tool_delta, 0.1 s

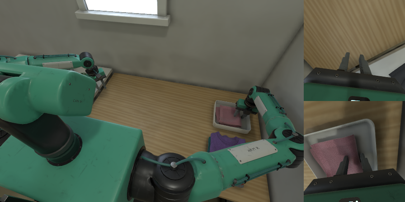R 490 836 552, -11 99 4, 94 12 -33, 34. L -354 709 707, 12 99 -4, -86 8 -50, 28. Base. Camera 871, -4 77 64, 100 5 0

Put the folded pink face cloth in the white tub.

R500499486499500500500 L500500500500500500500 B500500500
